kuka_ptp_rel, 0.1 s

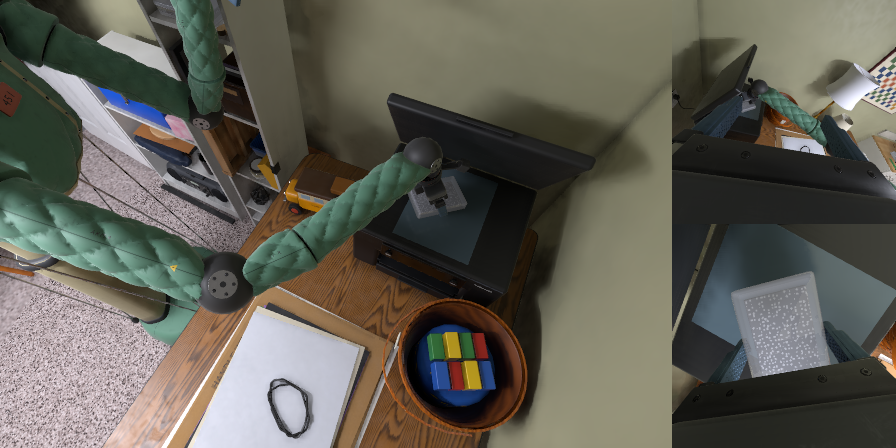R joints 62 34 -58 63 -127 73 27, 1056 -365 311, 36 -2 -93, -7 -100 -1, 99. L joints 46 -11 -14 123 -143 98 11, 716 -96 781, 54 -78 -32, -74 -62 25, 110. Torso joints 946. Camera 668 -797 1121, 11 47 -88, 96 -29 -4

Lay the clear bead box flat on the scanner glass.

R: PTP_REL {A1 0.78, A2 -1.85, A3 -0.01, A4 -4.80, A5 0.85, A6 -1.79, A7 -3.83}
R: GRIP(89.4)
